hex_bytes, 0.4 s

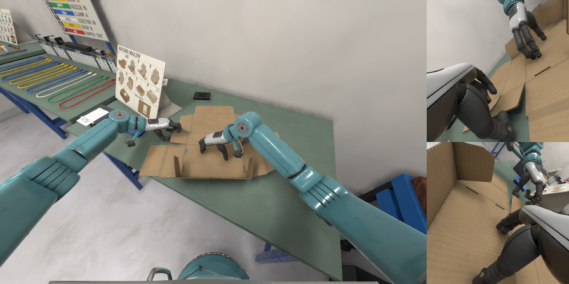R 1 486 361, -2 100 2, -92 -2 38, 92, tips 15 -10 123, 21 98 126, 4 96 124. L -178 479 463, 43 89 16, -84 46 -30, 23, tips 16 -20 106, 17 -73 108, 6 -43 74. Base. Head 0 49. Camera 1301, 0 75 66, 100 0 0

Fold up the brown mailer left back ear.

8008008008008008001498008008007F480D7FF80080080082C70A7348E57F5812EE98007F3800800800800800800800800800800800800
